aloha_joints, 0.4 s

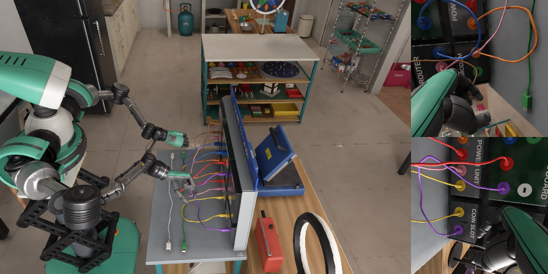R joints 106 43 -115 115 27 -74 41, 561 -178 963, 41 -64 -65, 84 54 0, 13, tips 15 27 125, 15 66 125, 6 43 74, -10 40 67, -22 39 60. L joints 57 57 -76 119 3 -74 25, 530 247 888, 39 66 -64, -86 51 0, 13, tips 15 -27 125, 15 -66 126, 6 -43 74, -10 -40 66, -21 -39 60. Torso joints 266. Base. Camera 566 -889 1840, 5 78 -62, 100 -6 2
[0.999, 0.992, -1.326, 2.069, 0.056, -1.298, 0.439, 0.13, 0.015, -0.027, 0.125, 0.015, -0.066, 0.126, 0.006, -0.043, 0.074, -0.010, -0.040, 0.066, -0.021, -0.039, 0.060, 1.850, 0.746, -2.016, 2.011, 0.477, -1.299, 0.723, 0.14, 0.015, 0.027, 0.125, 0.015, 0.066, 0.125, 0.006, 0.043, 0.074, -0.010, 0.040, 0.067, -0.022, 0.039, 0.060, 0.266, 0.000, 0.000, 0.000]

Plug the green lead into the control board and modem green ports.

[0.995, 0.828, -1.341, 1.931, 0.015, -1.549, 0.572, 0.14, 0.015, -0.027, 0.125, 0.015, -0.066, 0.126, 0.006, -0.043, 0.074, -0.010, -0.040, 0.066, -0.021, -0.039, 0.059, 1.758, 0.725, -2.077, 1.936, 0.454, -1.483, 0.941, 0.14, 0.015, 0.027, 0.125, 0.016, 0.067, 0.126, 0.006, 0.044, 0.074, -0.010, 0.040, 0.067, -0.021, 0.039, 0.060, 0.262, 0.000, 0.000, 0.000]
